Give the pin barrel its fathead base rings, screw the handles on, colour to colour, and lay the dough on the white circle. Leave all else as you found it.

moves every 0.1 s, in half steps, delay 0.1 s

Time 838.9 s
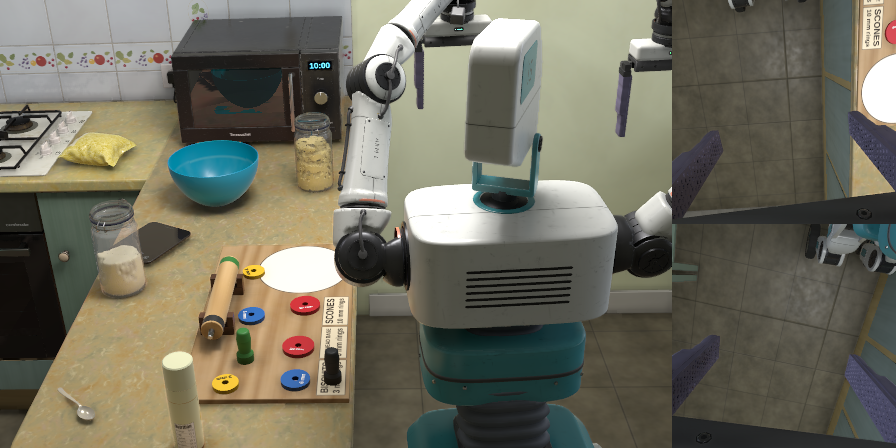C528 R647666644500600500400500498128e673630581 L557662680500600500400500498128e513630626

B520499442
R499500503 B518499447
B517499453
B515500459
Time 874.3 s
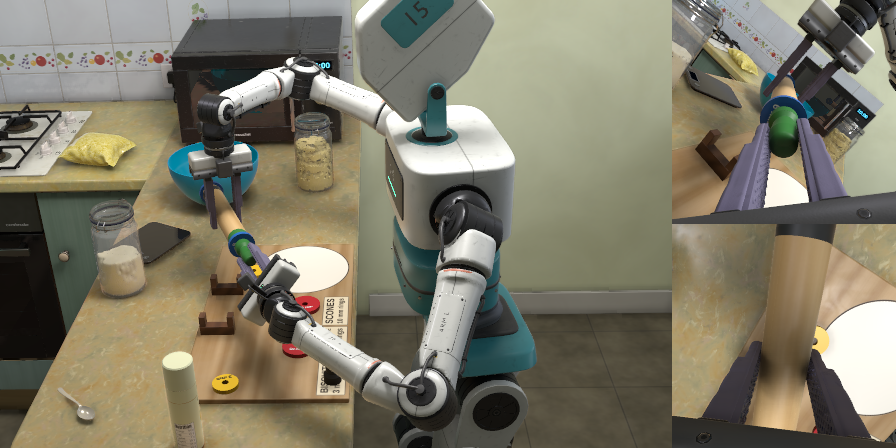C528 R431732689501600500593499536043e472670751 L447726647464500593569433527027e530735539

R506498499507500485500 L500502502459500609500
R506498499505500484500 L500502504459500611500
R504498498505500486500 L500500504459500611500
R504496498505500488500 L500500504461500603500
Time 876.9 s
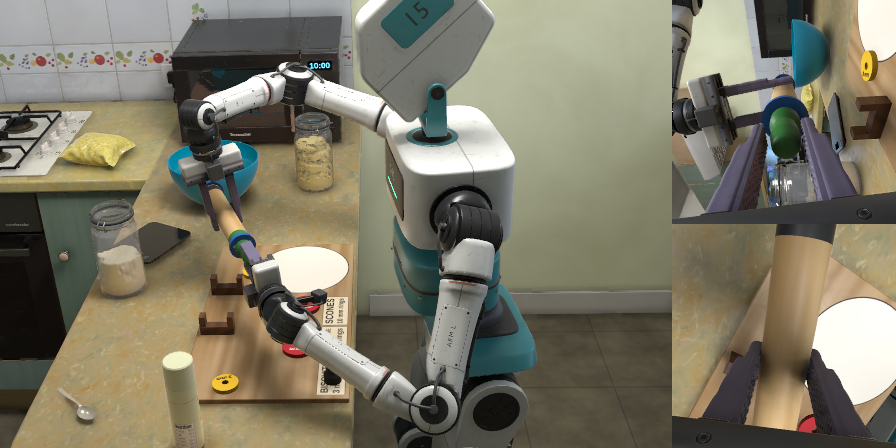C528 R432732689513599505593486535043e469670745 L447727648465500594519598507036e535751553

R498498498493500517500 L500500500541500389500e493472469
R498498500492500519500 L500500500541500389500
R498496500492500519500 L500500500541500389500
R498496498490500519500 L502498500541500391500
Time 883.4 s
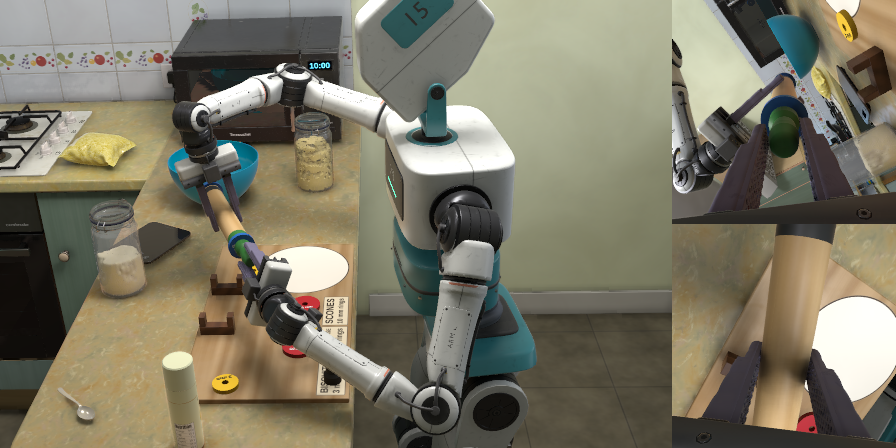C528 R432732689518598507592481534043e468670742 L447727648464499593464592487037e535755558

hold
hold
hold
L500498500516502455500
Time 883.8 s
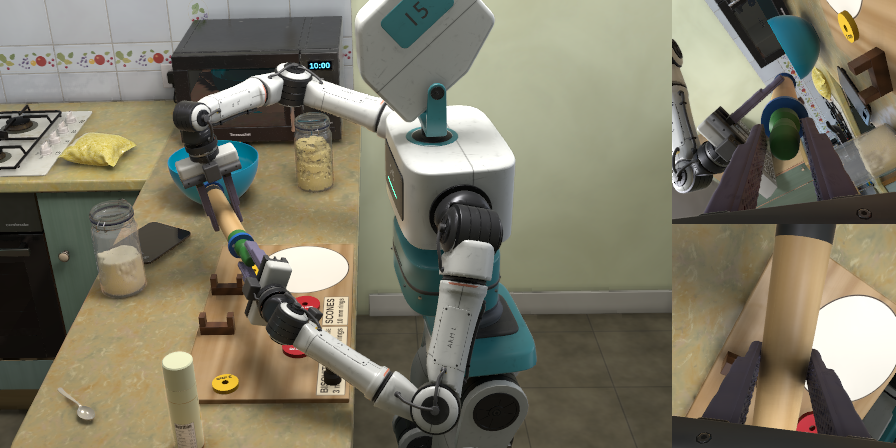C528 R432732689518598507592481534043e468670742 L447727648464499593465593488037e535755558

L500498500534502410500
L500500500539500393500
L502502500539500391500
L502500500541500393500
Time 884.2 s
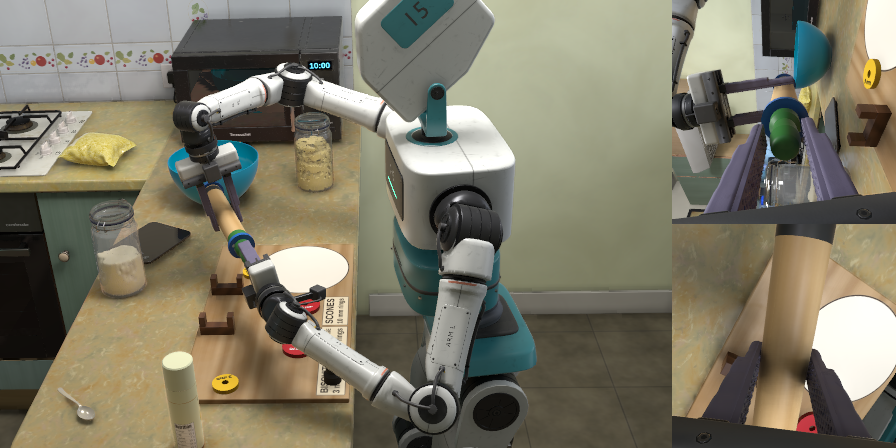C528 R432732689518598507592481534043e468670742 L446727648465500594527596510037e534752554

L500500500541500393500
L500500500541500393500
L500500500539500393500e491468469
L502500500539502393500
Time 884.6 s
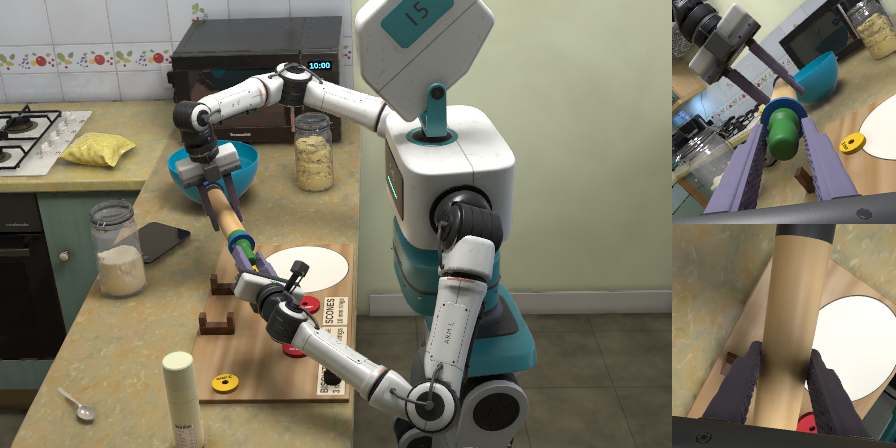C528 R432732689518598507592481534043e468670742 L447727648465500593586539533037e533747548

L502498500541500393500
L502498500541500393500
L502498500541500393500
L500500498539500393500
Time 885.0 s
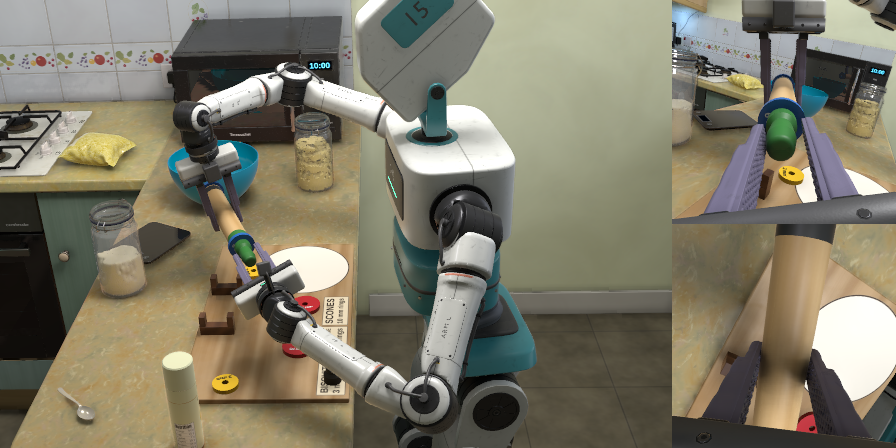C528 R432732689518598507592481534043e468670742 L447727648465500594584455531037e531740542

L502500500539502393500
L500500500539500393500
L500498500539500393500
L502498500541500393500
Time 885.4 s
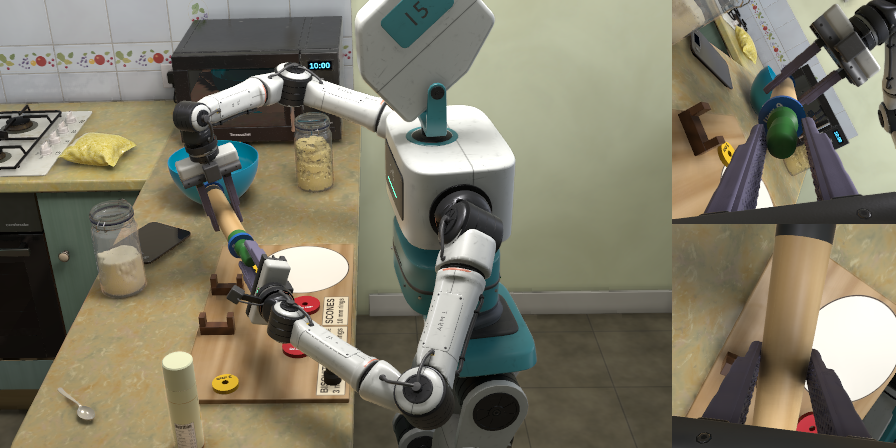C528 R432732689518598507592481534043e468670742 L447727648465500594522403508037e528733538

L500500500541500393500
L500500498539500393500
L500498498539502395500
L500498500539502395500
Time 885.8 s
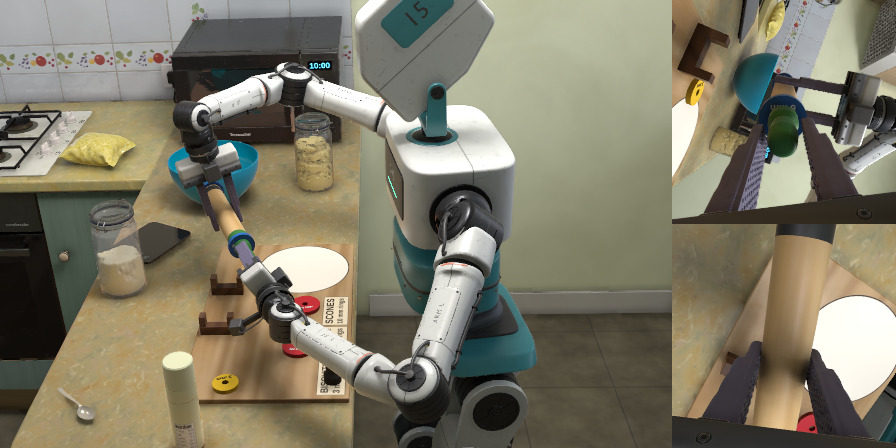C528 R432732689518598507592481534043e468670742 L447726648465500594444420479037e526726534

L500500500536500401463
L500500500523500438500
L500500500508500479500
hold
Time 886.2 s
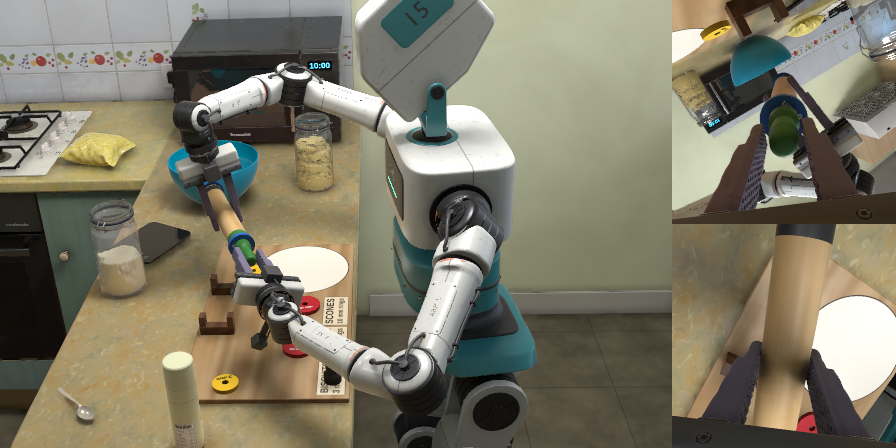C528 R432732689518598507592481534043e468670742 L447726648465499594411469467037e524721532

hold
hold
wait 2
L502500500482500547500
L504500500466500591500
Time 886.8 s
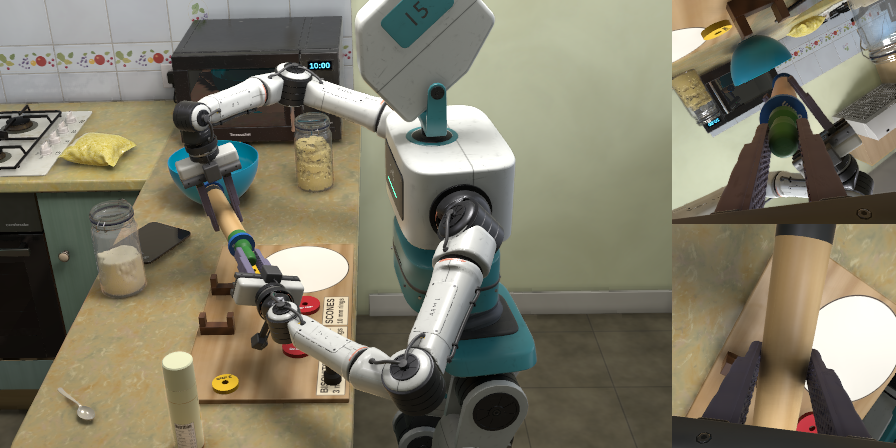C528 R432732689518598507592481534043e468670742 L446726648465499594411469467027e524721532

L504500500461500607500
L502500500461500607500
L502500500461500607500
L502500500461500607500
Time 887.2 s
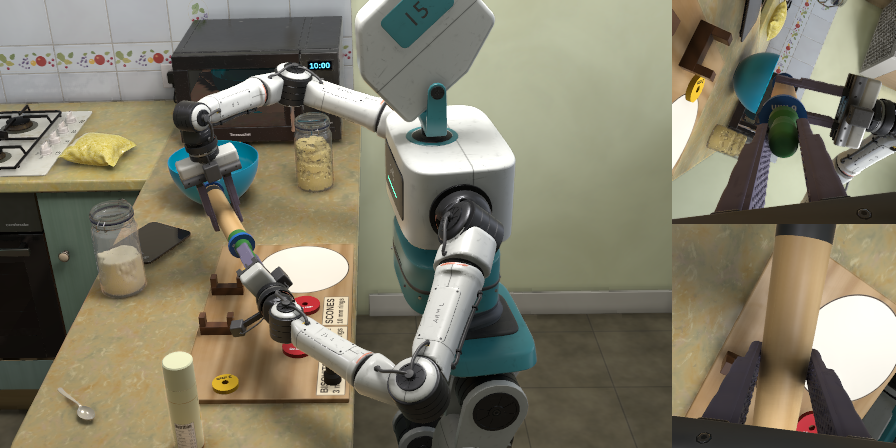C528 R432732689518598507592481534043e468670742 L447726648465500594459410484027e526727534

L502500500461500607500
L500500500461500607500
L500500500461500607500
L500500500461500607500e511530517
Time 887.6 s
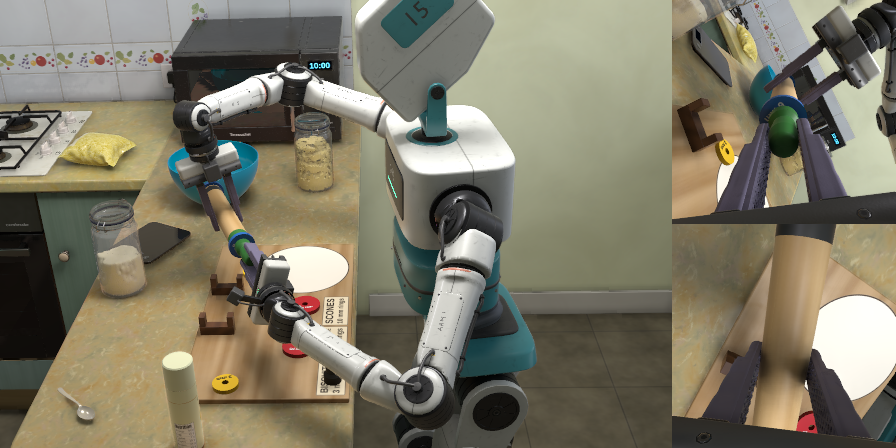C528 R432732689518598507592481535043e468670742 L447727648465500594537408514027e529734538

L502500500461500607500
L502498500461500607500
L500498500461500607500
L500498500461500609500
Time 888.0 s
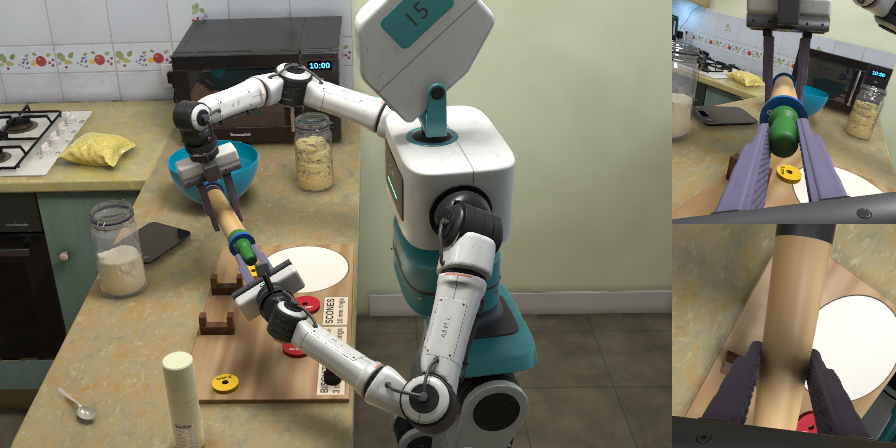C528 R432732689518598507592481535043e468670742 L447727648465501594590471534027e531740542

L500500500461500609500
L500500500463500603500
L502498500472500576500
L502498500482500551500
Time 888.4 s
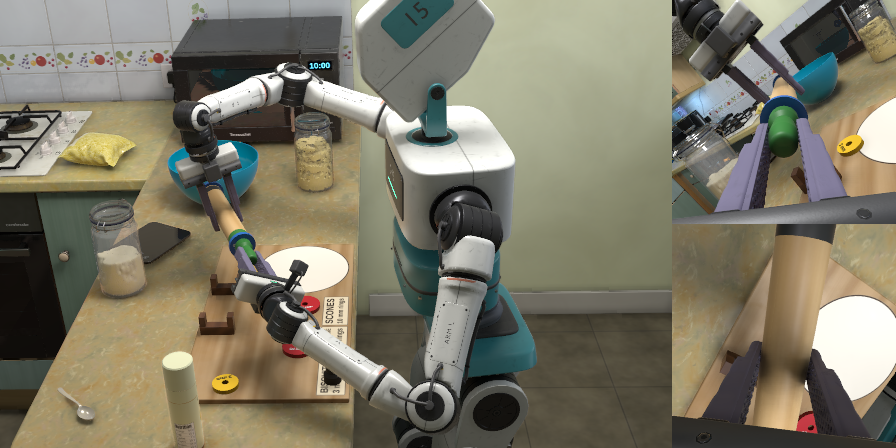C528 R432732689518598507592481535043e468670742 L446727648464500593579554530027e533748549

L502498500487500539500
L500500500487500535500
L500498500487500535500
L502498500487500537500
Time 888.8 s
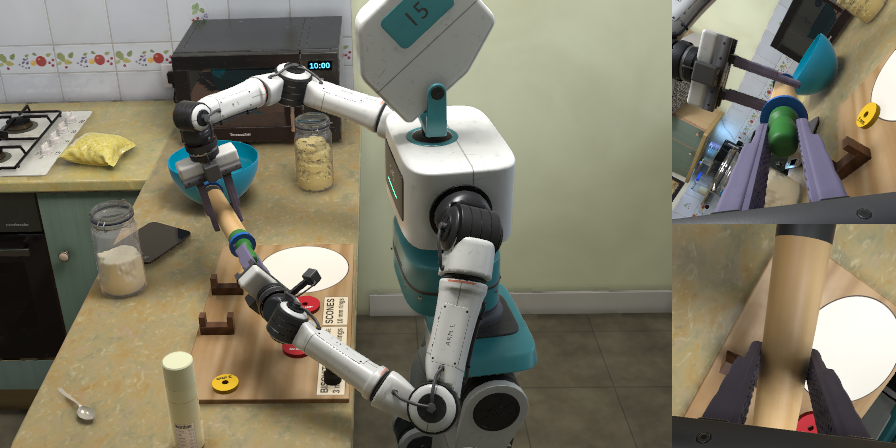C528 R432732689518598507592481535043e468670742 L446727648464500593556580522027e534750551

L502498500487500537500
L502500500487500535500
L502500500487500537500
L500498500487500537500
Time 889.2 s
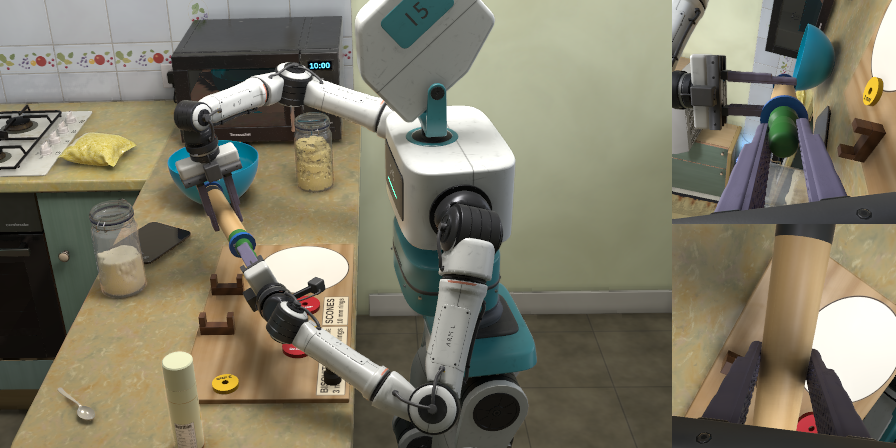C528 R432732689517598507592482535043e468670742 L446727648464500593533594513027e534751553

L500496498490500529500
L502498498492500519500
R500498500500500500500 L500500500503500492500
hold
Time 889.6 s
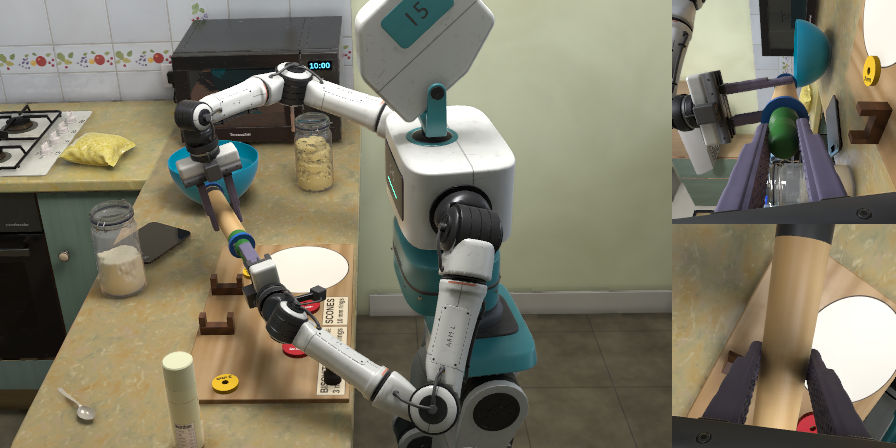C528 R432732689517598507592482535043e469670743 L446727648464500593513599505027e534752554

hold
hold
R500496500 L502500500
R500496500500498504500 L502500500500500498510
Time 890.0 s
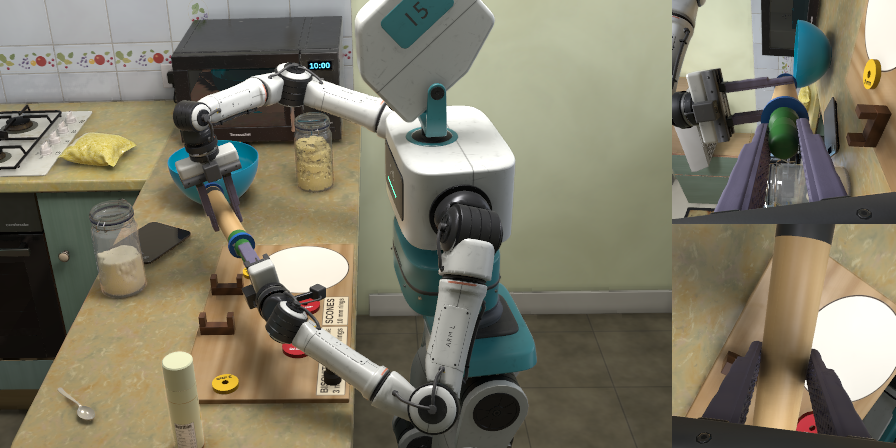C528 R432732689518598507592481535043e468670742 L446727648464500593518598507027e534752554

L500500500
hold
hold
hold
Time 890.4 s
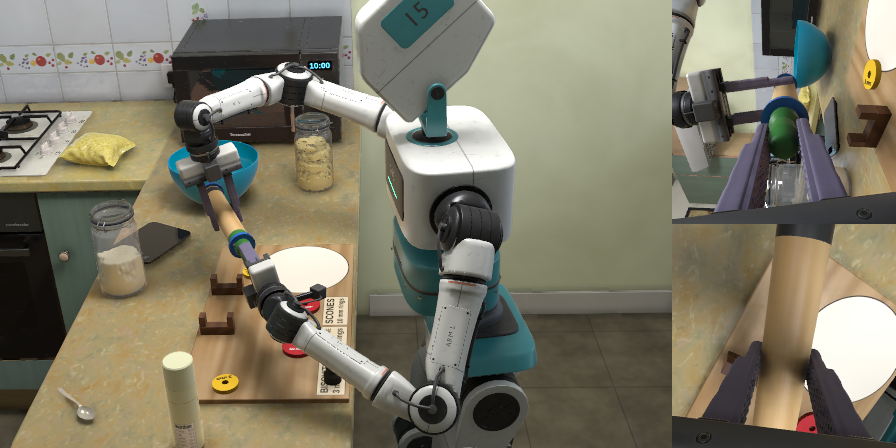C528 R432732689517598507592482535043e468670743 L446727648464500593518598507031e534752554

hold
hold
hold
L515500465500500500523
R500498504500496500500 L528502430501500494513
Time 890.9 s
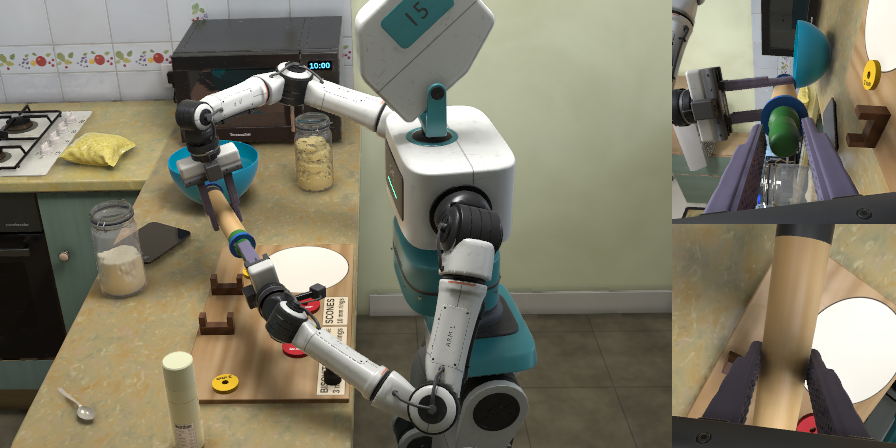C528 R432732689516599507592483536043e469670743 L446727648464500593519598507037e534752554

R495494518505472506500 L539508421497498464500
R487490533511446515500 L544512429494494429500
R479488530510426521500 L543516443492488409500
R477486516504414522500 L540518455490482401500
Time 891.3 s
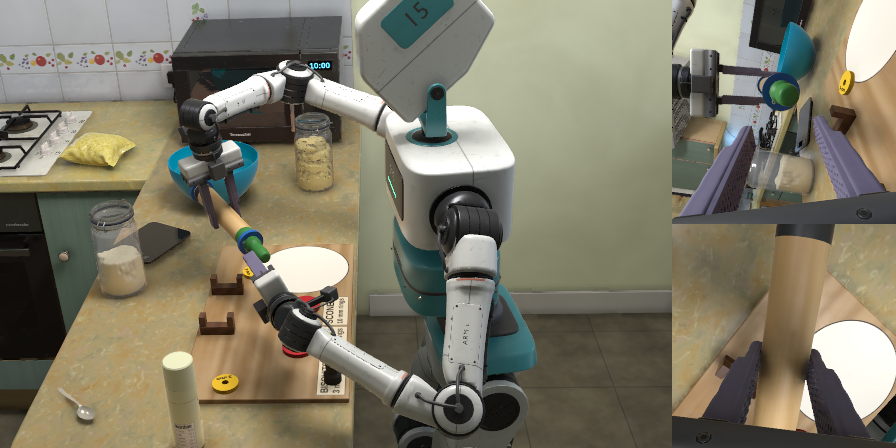C528 R430731693508599513583486554043e470669744 L454728633464512592545589506056e544742540

R487486493497410516500 L540520457488472401500
R502488474491410507500 L540518455486464402500
R515490465494410501500 L540518455486456404500
R523490464496412500500e509502517 L540518455486448408500
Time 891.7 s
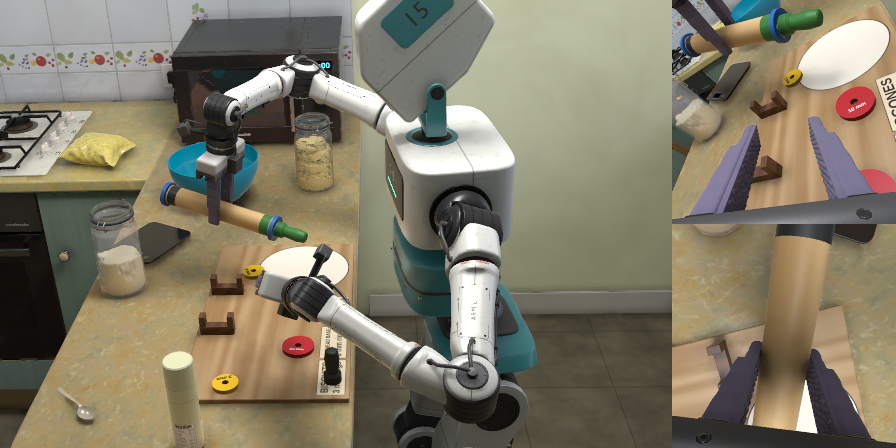C528 R428729692487599510532495595043e473669751 L463732623468547583592537515050e545717525

R529490464500412500500e507500513 L540518453483440414500
R533488465504410502500e503500506 L540516451481434420500
R539490467508410505500e502500504 L540514451478426424500
R545490470509410507500e504498504 L542514449476420430500
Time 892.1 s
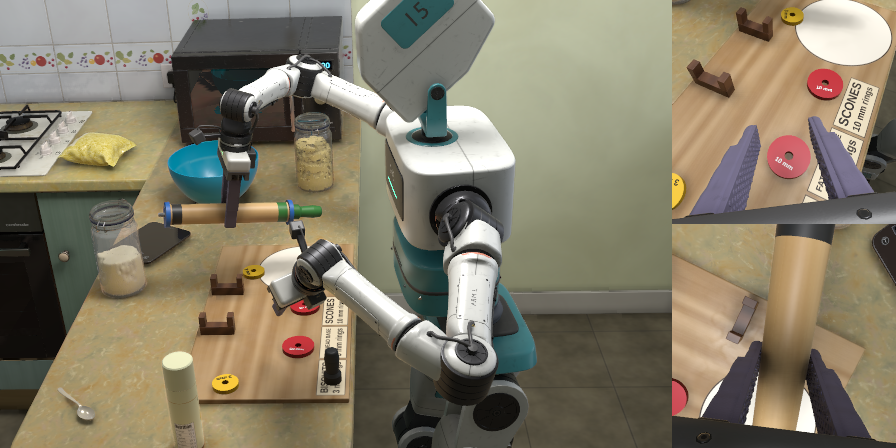C528 R434727685482598499464494593043e474670754 L472736612476575562582481555050e542707523

R544492478509420507500e505496506 L545514448473416438500
R535492485507438509500 L545514448471412443500
R523492492505462506500 L545512448468412453500
R510496497502484502500 L544510450465414463500e451484514
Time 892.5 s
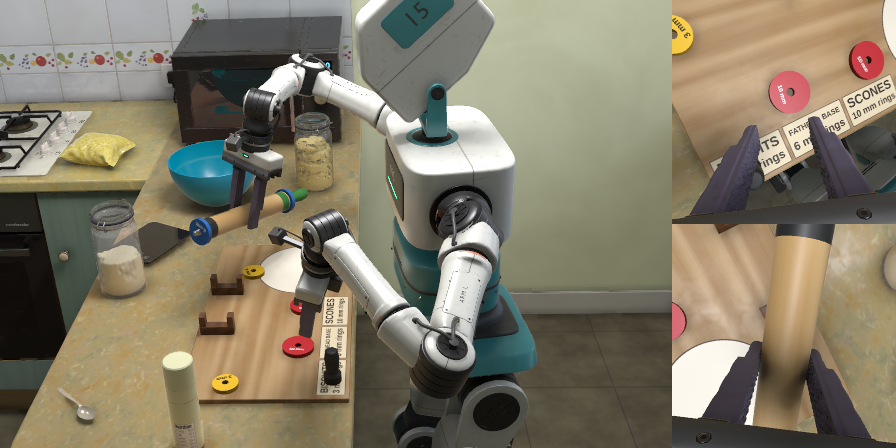C528 R442726679478597494419485556043e475669756 L481739601487594532519470594050e532705524

L538516455466422471500e463466507
R500498500 L527526466472434480500e469470509
L516522479481456488500e479484506
R500498500502500500500 L507510493492482495500e492494501
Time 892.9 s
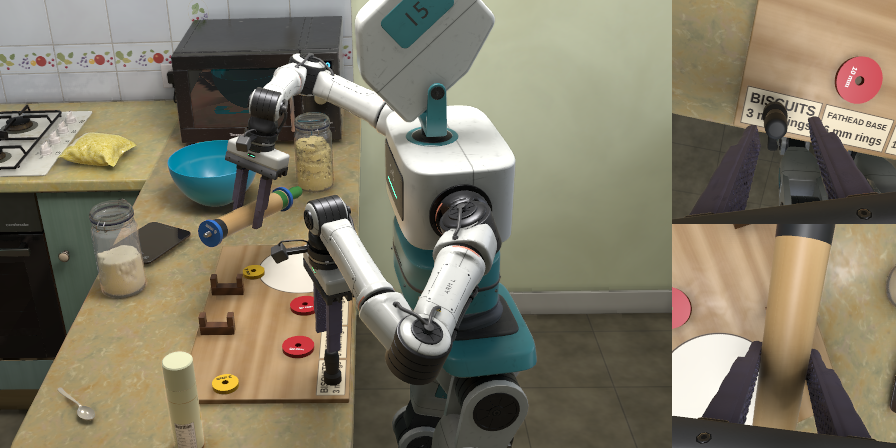C528 R444726679477597493415484550043e475669756 L489743591498600504459496591050e524700526

hold
hold
L500504502
L502524502
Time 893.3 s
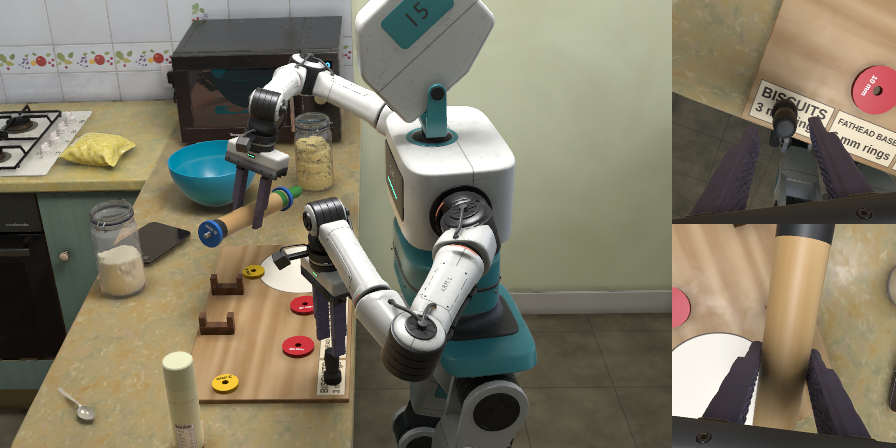C528 R444726679477597494415483550043e475669756 L490744590500600500452500588050e523699527

L502544502
L502550500
L502544500500500500460
L502526500500500500460
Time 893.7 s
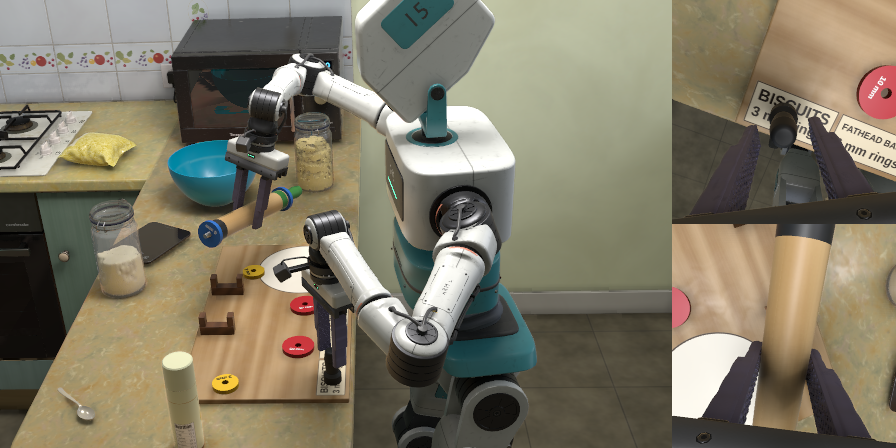C528 R444726679477597494415483550043e475669756 L490752591500600500452500588050e525702526

L500508500500500500460
hold
L500500500500498500460
hold
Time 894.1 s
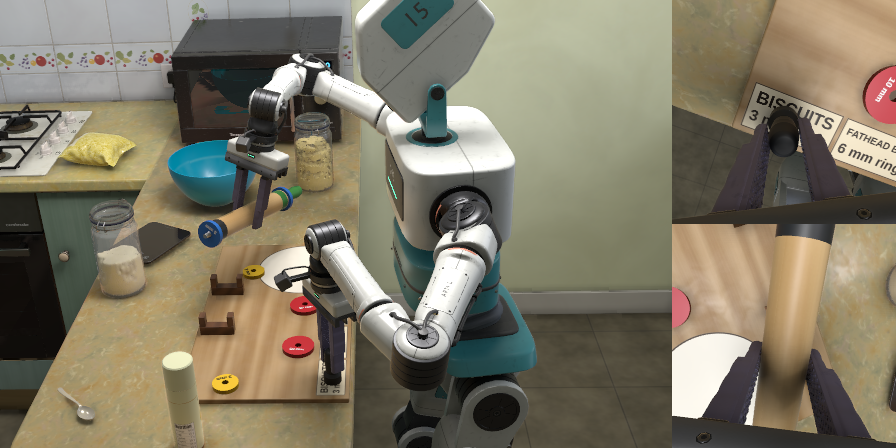C528 R444726679477597494415483550043e475669756 L490755591500600500452500588027e526703526

R500498498500498500500 L500494500
R495500488502488504500 L498466502502498500500
R490502475505476510500 L494440503506488502500
R485504465507466517500 L481446512522458504500
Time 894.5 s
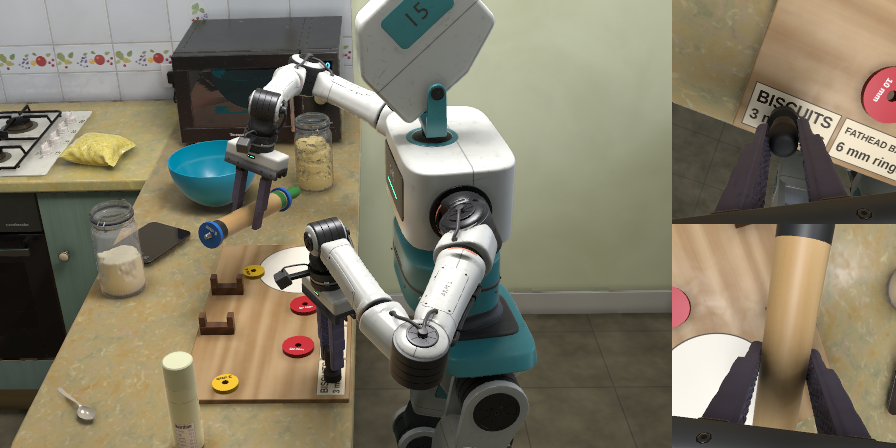C528 R443726678477597493413482547043e475670755 L490752591500600501451499587027e525702526

R482506456508460523500 L466466521540426505500
R480506454506458529500 L460478525548414500500
R480504456503458532500 L460484525553412494500
R477504464503458534500 L458484527555414487500
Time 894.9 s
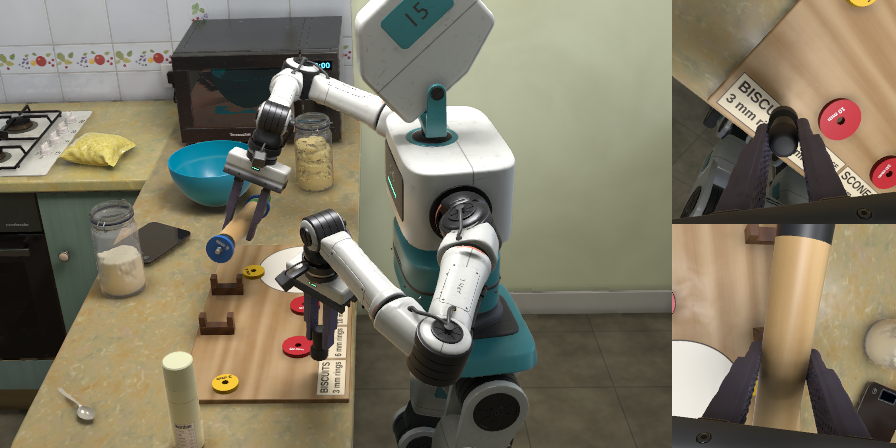C528 R439728669463592490408465519043e472670751 L483744595492597524417480553027e534699523

R474504470505460537500 L458482527558418481500
R470506479507462537500 L458482525560422475500
R467506489509466535500e505512516 L458480523563426469500
R470502499510474529500e507506515 L458480523565432461500
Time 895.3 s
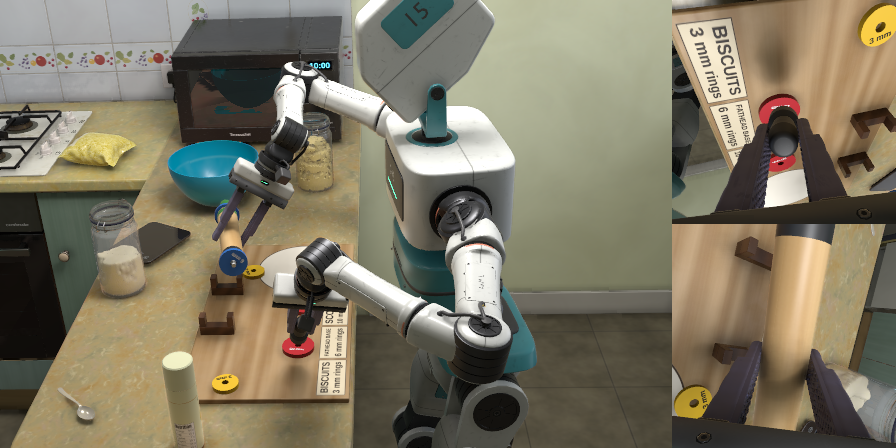C528 R433730662444580478420441489043e472673752 L474740600480581555402487484027e548696520

R476498504510482523500e505502510 L458478523568438456500
R486498505507492513500 L460478523568446452500
R496498502502498504500 L460478521571452448500
L462476519573458442500
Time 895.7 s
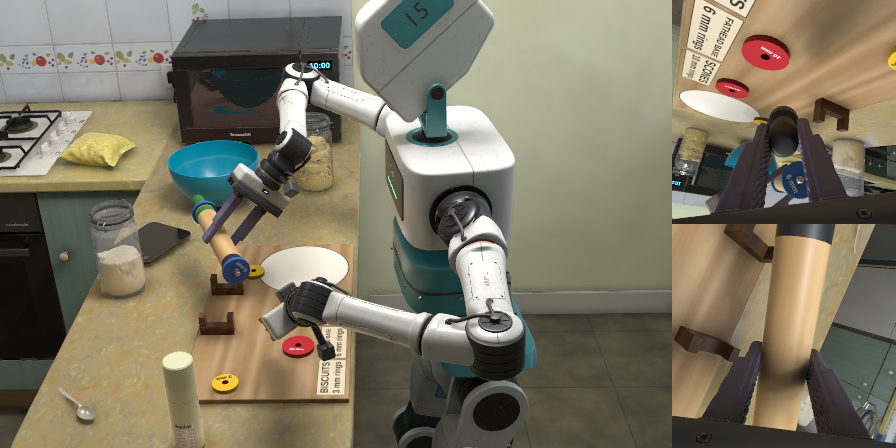C528 R428730662435571474434430474043e473674754 L465735605471555578424536446027e552695520

L462474519573466440500
L462474517573474438500
L462476517571482438500
L466480521560490449500e465538509
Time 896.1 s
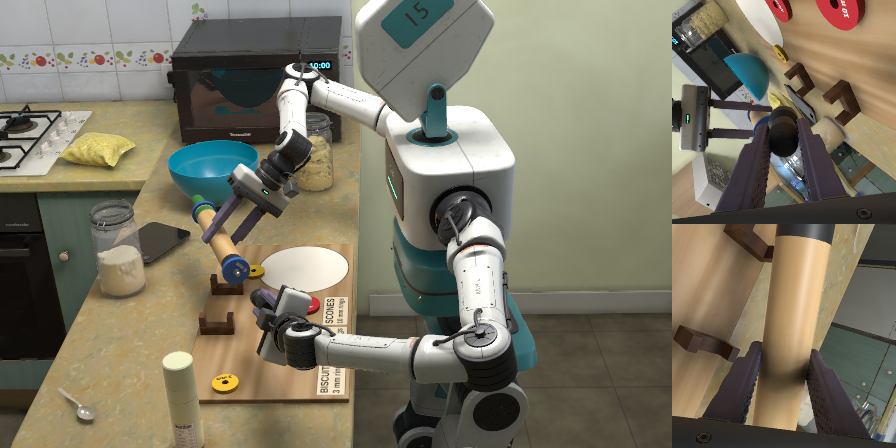C528 R428730662435571474434430474043e473674754 L456730609466522591467588467027e548701521

L472484528545494462500
L477488536524498480500
L483496537509500493500
L492498523
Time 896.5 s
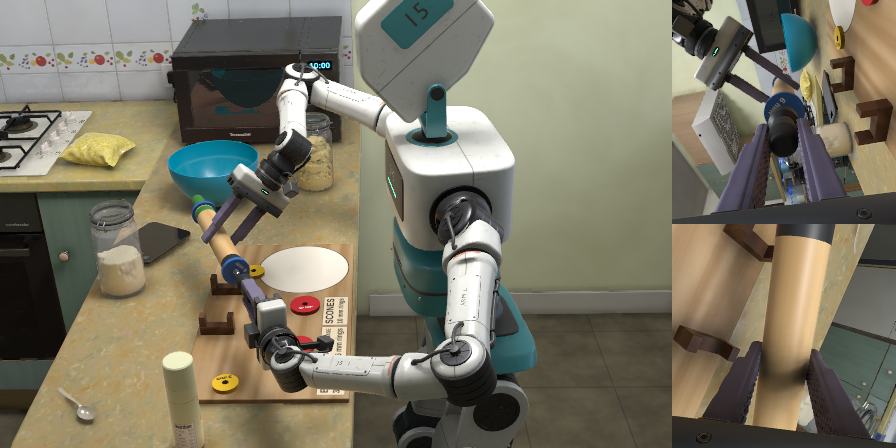C528 R428730662435571474434430474043e473675754 L450727615464500593497600499027e541709523

hold
hold
L500500500
hold
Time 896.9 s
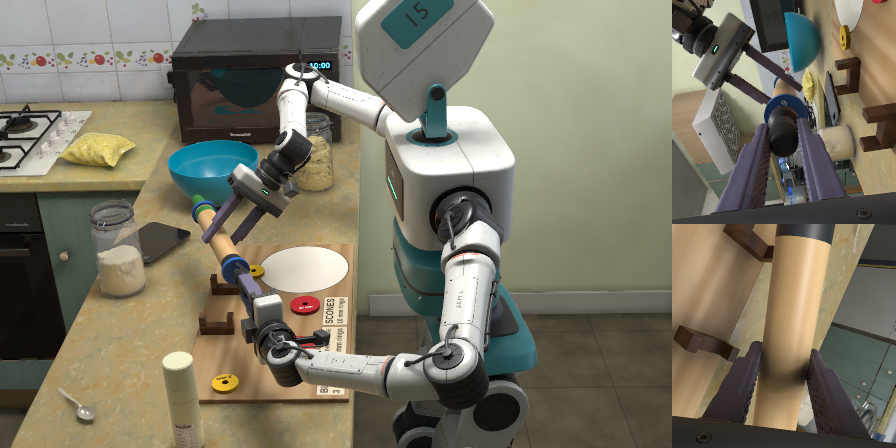C528 R428730662435571474434430474043e473674754 L448727618464500593498600500027e539711524

L496500502498498502500
L494502505
L493502507
L495500508500498500500
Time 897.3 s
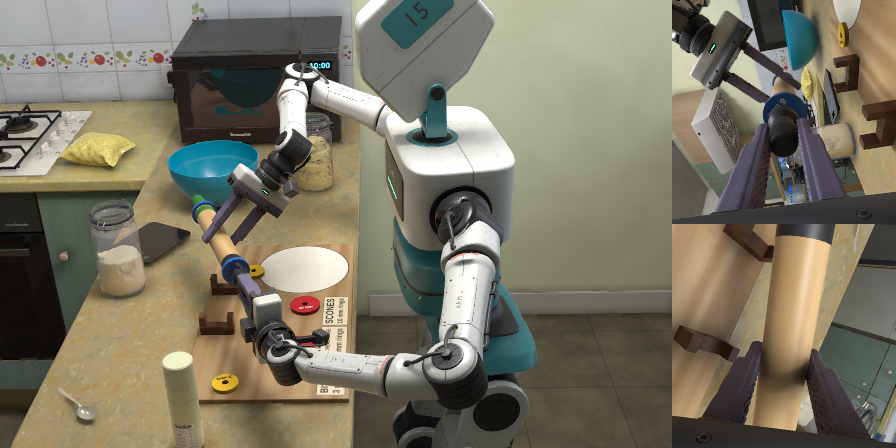C528 R428730662435571474434430474043e473674754 L448727619464500593497600499027e538711524

L495500510
L497500510
L497500510
L497500510
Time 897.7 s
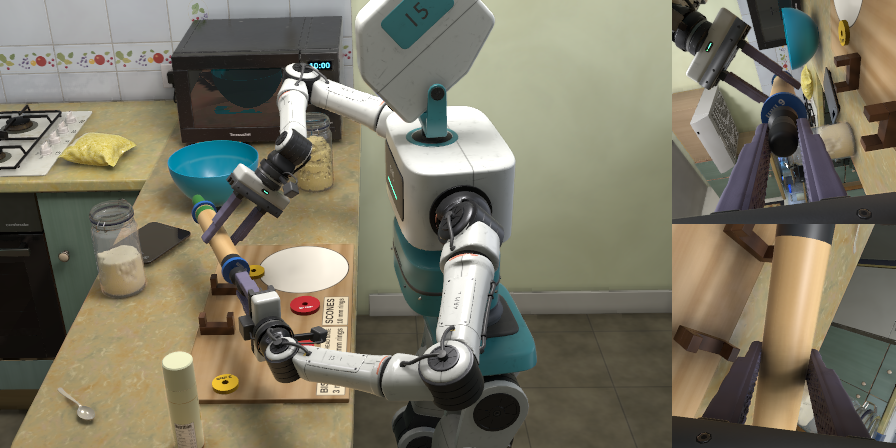C528 R428730662435571474434430474043e473675754 L446727621463500593497600499027e537712525

hold
hold
hold
R500498502502500496500 L500498500482502545500
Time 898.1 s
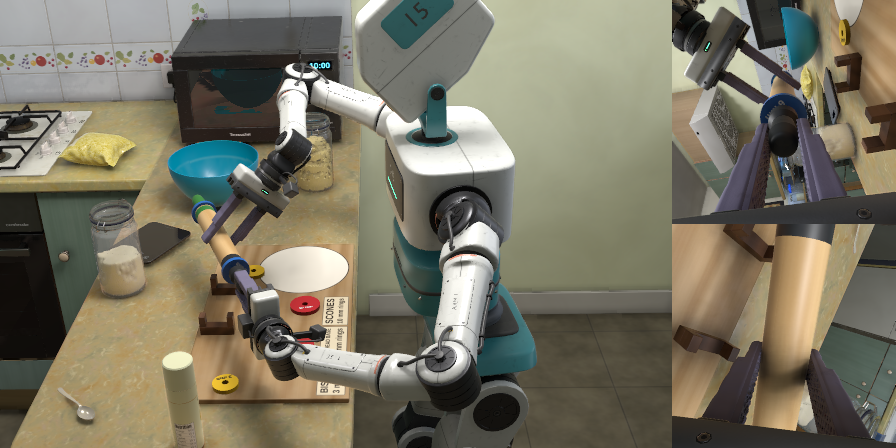C528 R428730662435571474434430474043e473675754 L446727622463500593497600499027e536712525

R500498502505500492500 L500498502464502591500
R502498502507500489500 L502498500457502607500
R502498500507500487500 L502498500457502609500
R502498500507500487500 L502498500457500609500
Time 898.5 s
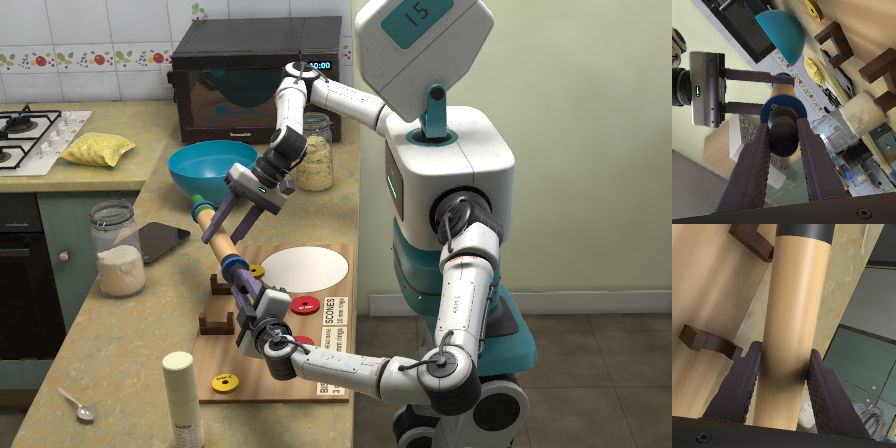C528 R428731662439576476430435473043e473673754 L446727622464500593446582479027e537716526

R504500500507500485500 L502500500457500609500
R504500502507502483500 L502500500457502609500
R502498502509500483500 L502500500457502609500
R502498502510500481500 L502500500457502611500e511538517
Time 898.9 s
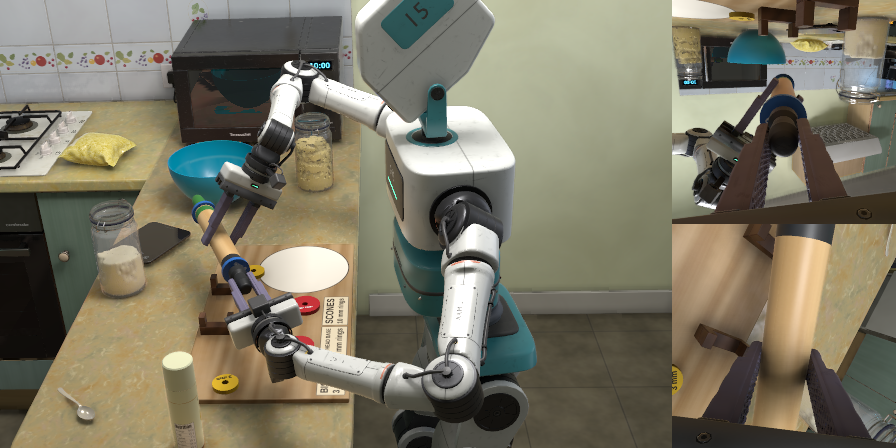C528 R428731663450584480422446470043e472672751 L446727622464500593407507464027e538721528

R504498502510500481500 L504500502457502611500
R502500502510500481500 L504502500457502609500
R502500502510500479500 L502502500457502609500
R502498502510500479500 L502500500457504609500
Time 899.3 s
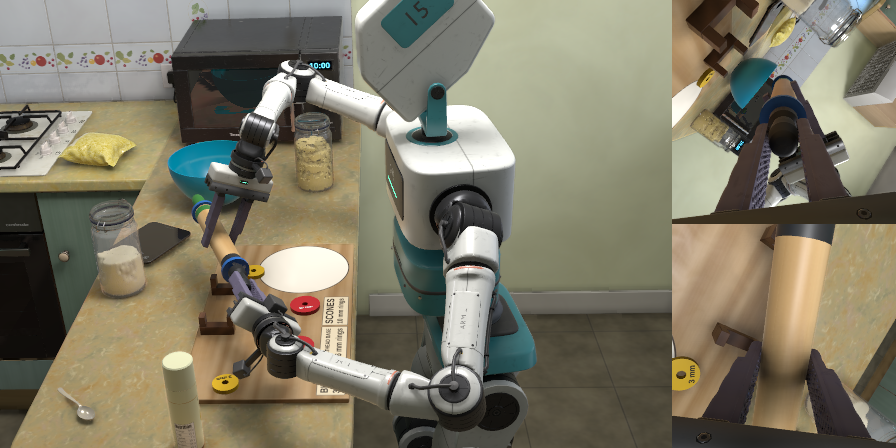C528 R429731663464592485414461467043e470670746 L446727623463500593437426475027e541729532

R504496502512500481500 L502502500457504609500
R504498502512500481500 L502502500455502609500
R504498500510500479500 L502502500455500609500
R504498500510500479500 L500502500455500609500
